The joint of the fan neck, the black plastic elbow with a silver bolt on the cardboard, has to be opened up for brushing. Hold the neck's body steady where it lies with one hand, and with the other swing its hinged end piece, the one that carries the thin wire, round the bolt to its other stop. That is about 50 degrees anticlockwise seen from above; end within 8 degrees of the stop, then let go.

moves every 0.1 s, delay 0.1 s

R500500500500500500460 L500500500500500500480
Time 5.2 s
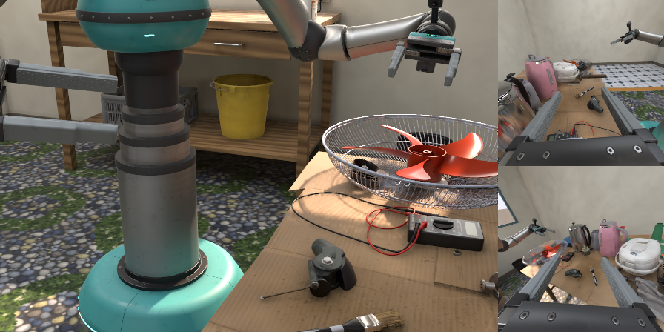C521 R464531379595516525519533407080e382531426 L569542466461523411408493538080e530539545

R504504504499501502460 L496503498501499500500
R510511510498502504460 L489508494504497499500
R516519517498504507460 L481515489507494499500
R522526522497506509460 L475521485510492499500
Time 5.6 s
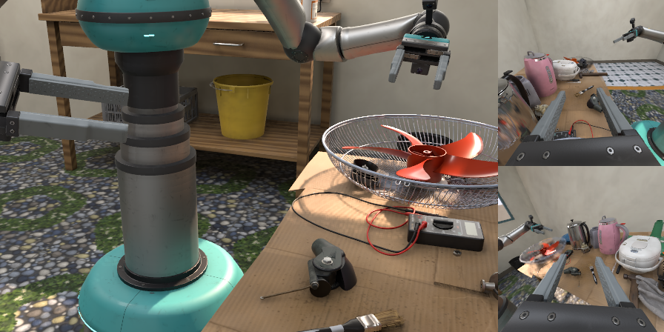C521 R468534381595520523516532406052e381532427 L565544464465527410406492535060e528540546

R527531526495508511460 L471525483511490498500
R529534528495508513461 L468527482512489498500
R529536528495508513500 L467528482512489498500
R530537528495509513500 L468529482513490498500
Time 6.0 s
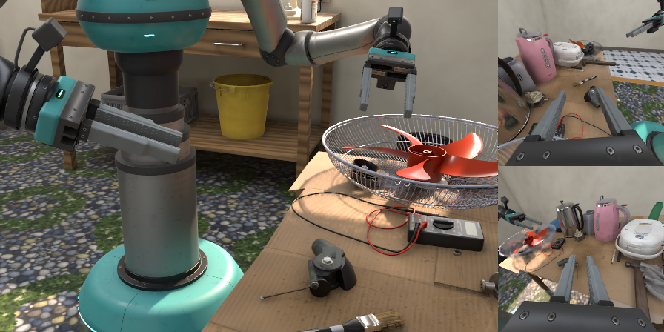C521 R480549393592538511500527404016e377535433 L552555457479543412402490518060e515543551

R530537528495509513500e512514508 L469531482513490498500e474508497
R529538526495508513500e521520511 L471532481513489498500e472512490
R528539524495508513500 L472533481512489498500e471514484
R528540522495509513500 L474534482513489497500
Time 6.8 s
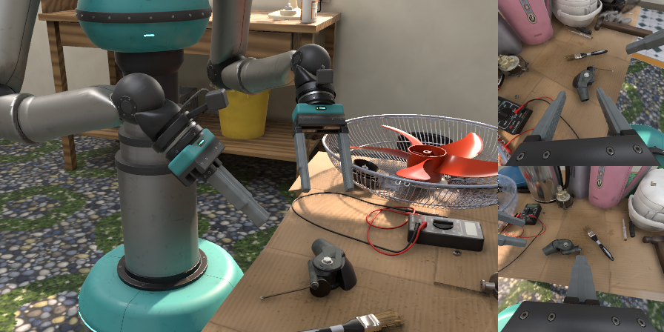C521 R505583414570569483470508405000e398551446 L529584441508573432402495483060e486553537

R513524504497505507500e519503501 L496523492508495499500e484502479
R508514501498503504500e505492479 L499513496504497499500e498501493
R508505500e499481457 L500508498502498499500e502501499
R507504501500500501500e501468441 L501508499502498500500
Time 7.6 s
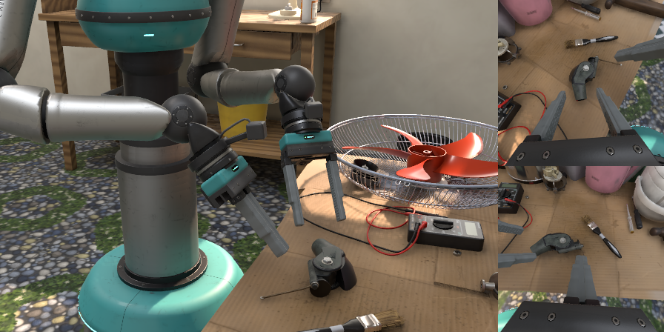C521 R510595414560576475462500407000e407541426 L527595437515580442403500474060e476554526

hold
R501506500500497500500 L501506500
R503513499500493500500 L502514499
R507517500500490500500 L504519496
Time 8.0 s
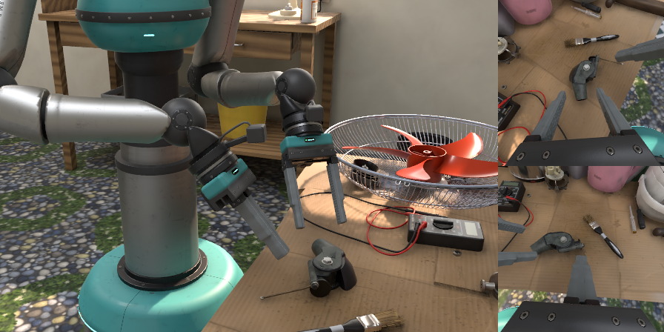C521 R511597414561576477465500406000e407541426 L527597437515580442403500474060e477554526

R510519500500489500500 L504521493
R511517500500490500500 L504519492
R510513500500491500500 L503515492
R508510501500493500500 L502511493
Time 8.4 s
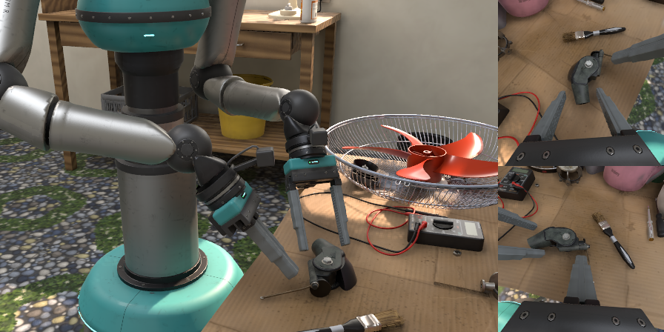C521 R515604414564576487480500402000e411539424 L529605434515580441403500474060e478555523

R506507501500495500500 L501508495
R503503500 L501504497
L500501499
hold
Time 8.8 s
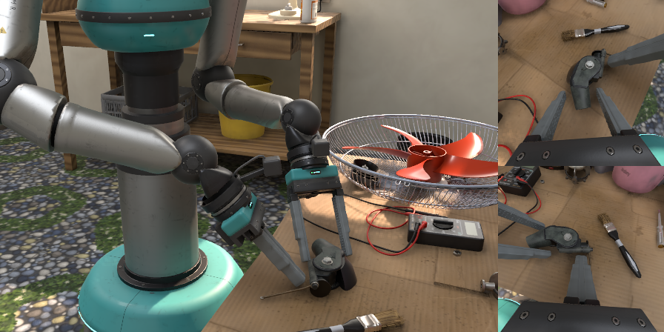C521 R517607414565576490486500401000e415538422 L530608432515580442403500474060e479556521

L500500500500500500460
L500500500500501500460
L500500500500501500460
L500500500500500500460
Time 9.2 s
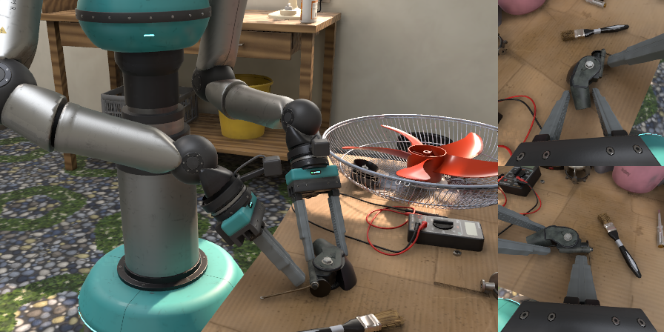C521 R517607414564576490486500401000e415538422 L530608432515580441403500475040e480556521

L500500500500500500464
hold
hold
hold
R503500499
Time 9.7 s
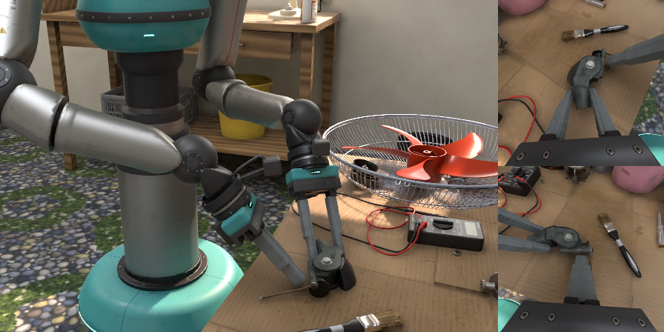C521 R517607414564576490486500401000e415538422 L530608432515580441403500475034e480556521

R505500497
R506500496
R505500495
R506499493 L499500500500500500500
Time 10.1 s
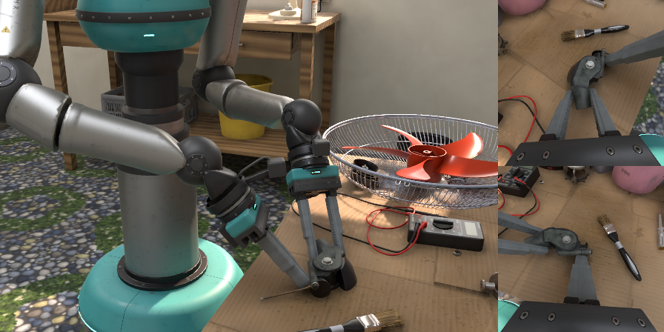C521 R519607413564576491486500401000e417538422 L530608432516579441403500475034e480556521

R507498492
R509498495
R510498495
R510498495
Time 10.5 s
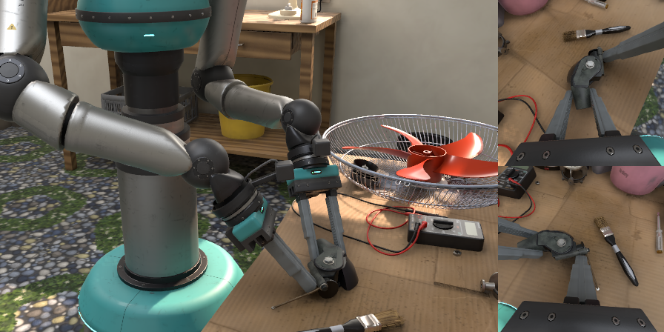C521 R521607410564576490486500401000e421536421 L530608432516579441404500474034e479556521

R511498496
R511498497
R511498497
R510498498
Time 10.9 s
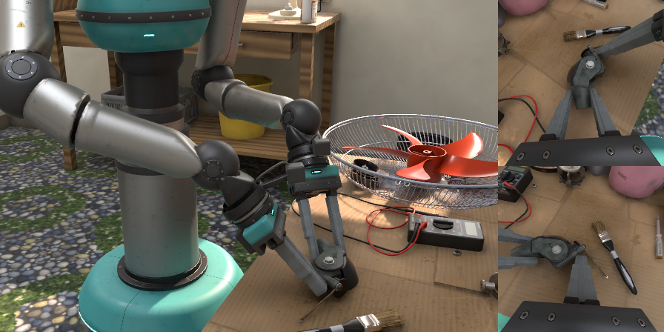C521 R525607408564576490486499401000e425536421 L530608432516579441404500473034e479556521

R508498499
R507498500
R506498501
hold
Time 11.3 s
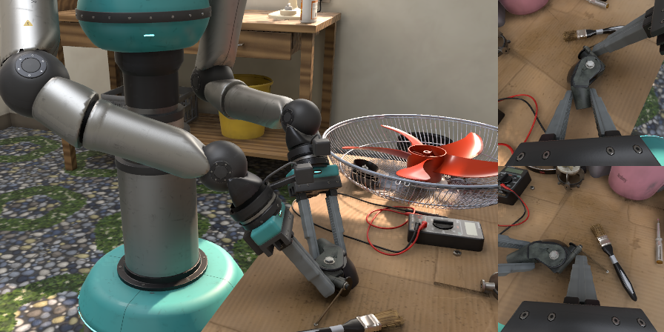C521 R527607407564576490485499401000e427535421 L530608432517579442404501473034e479556521

hold
R500498499
R497496496 L497500499500502501526
R495493497
R493491499
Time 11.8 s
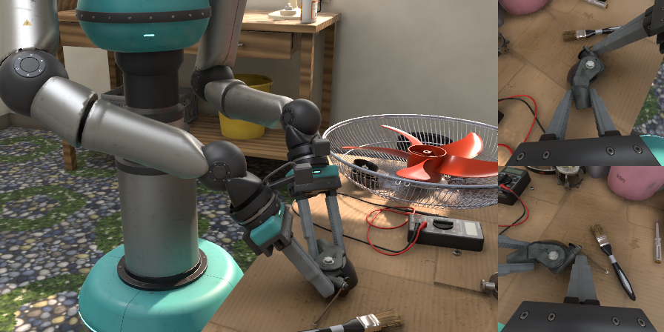C521 R526606407564576490486499401000e426535421 L530608432516579441404500474036e479556521

R490489501e487495492
R488486501 L499499501
R487481501 L498492505e501499508
R487478501500500500540 L497484511
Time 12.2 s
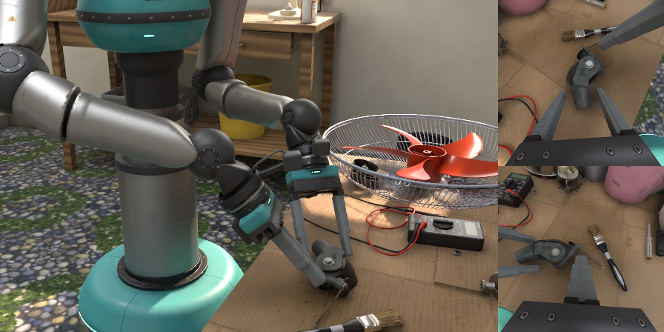C521 R522601407564576490486499401000e420533418 L530608432515579441403500475060e479556521

R487475501500500500540 L497475515
R487473502500500500540 L495468517
R489473501500500500539 L495462517
R492475501 L496461516e497497510
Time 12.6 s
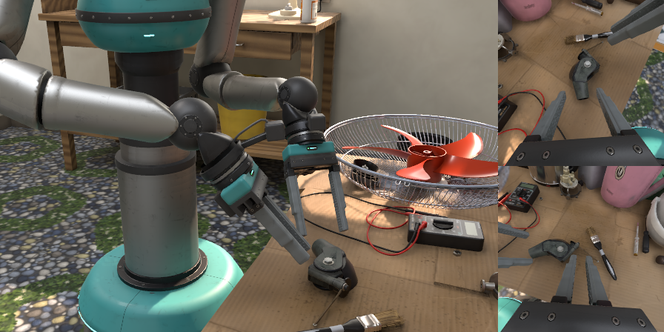C521 R516591408564576490485499401022e412530415 L528598438515579441403500475060e477554527

R495481501 L497468511e501499507
R497487501 L498476507
R498494500 L499487503
hold
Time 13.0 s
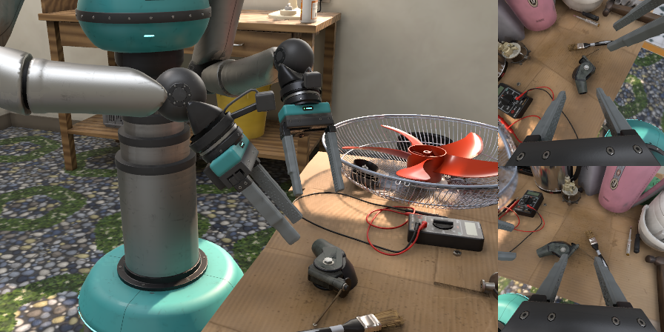C521 R514582408564576490485499401052e408527413 L526582444515580441403500475060e476553530

R500500500
hold
hold
hold
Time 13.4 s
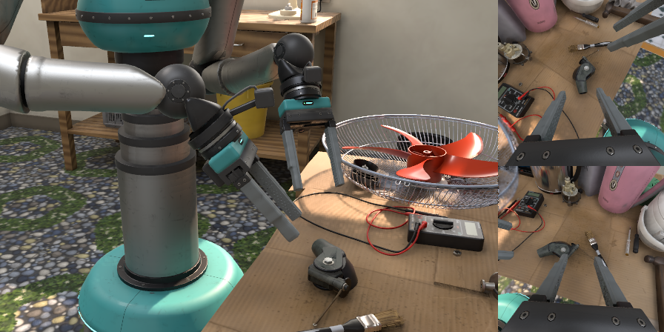C521 R514581408564576490485500401052e408527413 L526582444515580441403500475060e476553529

hold
hold
hold
hold
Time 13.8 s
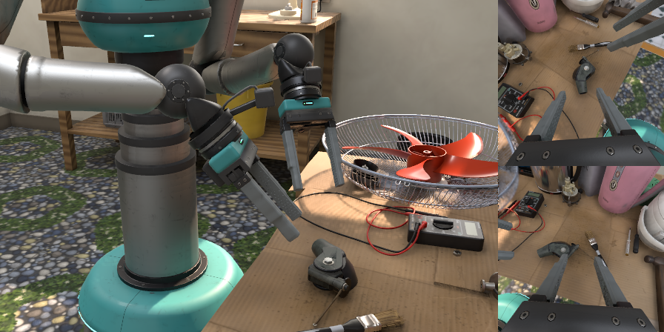C521 R514581408564576490485499401052e408527413 L526582444515580441403500475060e476554529

done
